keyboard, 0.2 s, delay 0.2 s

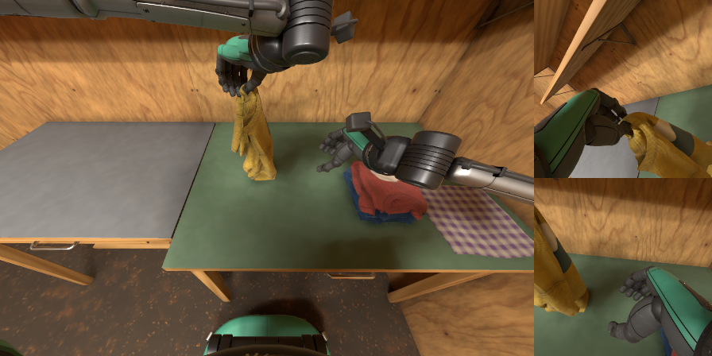R 141 294 342, -46 83 31, 28 -20 94, 52, tips 15 13 124, 21 80 125, 4 81 125, -12 81 122, -28 82 110. L -47 156 400, -25 90 35, 50 43 -75, 0, tips 17 -49 123, 21 -63 125, 4 -52 126, -13 -52 122, -28 -54 109. Base. Head 0 40. Camera 1295, 0 74 68, 100 0 0

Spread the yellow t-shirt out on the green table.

R> a12 s2 i2 e4 j5
